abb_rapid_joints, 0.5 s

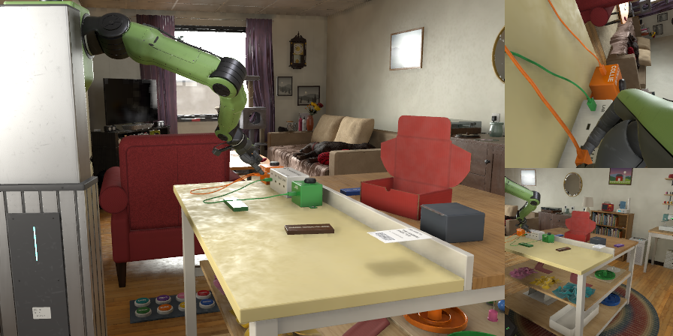R joints -36 68 98 -43 36, 347 -590 98, -6 -66 -75, 100 0 -8, 6, tips 14 31 124, 16 58 126, 7 45 63, -10 43 56. Torso joints 802. Base. Camera -1291 -525 387, 99 -2 -17, -2 -100 -1
MoveAbsJ [-35.5,68.3,98.5,-42.8,36.5], vmax, fine, tool0;
g_MoveTo 5.8;
Set_thumb [14.1,30.9,124.1];
Set_index [15.7,58.5,125.7];
Set_middle [6.8,44.9,62.9];
Set_ring [-10.0,43.1,55.7];
Set_torso [802.2];
Set_base [0.0,0.0,0.0];

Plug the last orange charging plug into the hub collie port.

MoveAbsJ [-28.2,63.8,92.9,-28.4,19.8], vmax, fine, tool0;
g_MoveTo 0.0;
Set_thumb [18.5,59.3,112.9];
Set_index [21.0,31.8,112.7];
Set_ring [-10.0,43.2,55.8];
Set_base [0.1,0.0,0.0];
